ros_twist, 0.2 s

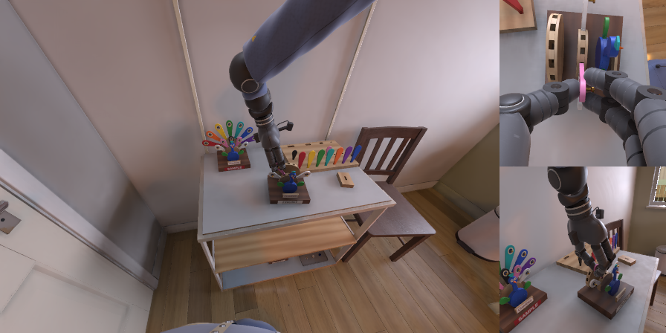R 642 -22 916, 1 -33 -95, -99 -15 4, 0, tips 0 -13 176, 15 10 178, -15 10 178. Base. Camera 139 11 1335, 74 12 -66, 15 -99 0

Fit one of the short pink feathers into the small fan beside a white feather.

twist: {linear: {x: 0.000, y: -0.005, z: -0.011}, angular: {x: 0.00, y: 0.00, z: 0.00}}
gripper: {position: 0.000}
thumb: {thumb_x: 0.000, thumb_y: 0.000, thumb_z: 0.000}
index: {index_x: 0.000, index_y: 0.000, index_z: 0.000}
middle: {middle_x: 0.000, middle_y: 0.000, middle_z: 0.000}
cmd_vel: {linear: {x: 0.000, y: 0.000}, angular: {z: 0.00}}
